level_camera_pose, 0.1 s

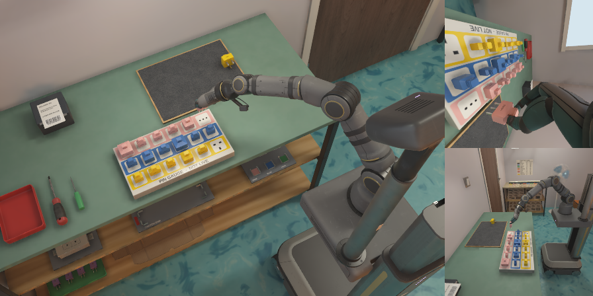R -106 1267 959, -29 77 57, -89 0 -45, 4, tips 13 26 104, 13 51 105, 5 33 54. Base. Camera 1415, -2 85 52, 100 3 0
R473817490471577557411500455004t500500500i500500500m500500500 B500500500

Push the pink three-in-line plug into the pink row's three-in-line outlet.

R473817490471577557411500455000t501515495i502486495 B500501500
